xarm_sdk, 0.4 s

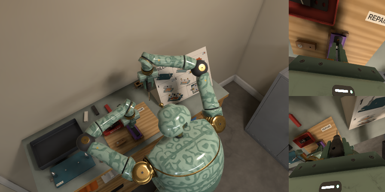R 512 -76 249, 0 1 -100, -24 -97 -1, 33. L 439 113 61, 1 1 -100, -2 -100 -1, 8. Base. Camera -223 366 1269, 53 -29 -79, -55 -83 -6
right.set_servo_cartesian([512.3, -75.5, 248.9, -179.4, 0.4, -13.6])
right.set_gripper_position(255)
left.set_servo_cartesian([438.9, 112.9, 60.9, -179.6, -0.4, -0.9])
left.set_gripper_position(62)
base.move(0.0, 0.0, 0.0)

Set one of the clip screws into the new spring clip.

right.set_servo_cartesian([512.2, -75.5, 249.2, -179.4, 0.4, -13.6])
right.set_gripper_position(0)
left.set_servo_cartesian([438.6, 112.7, 58.1, -179.7, -0.5, -1.0])
left.set_gripper_position(51)
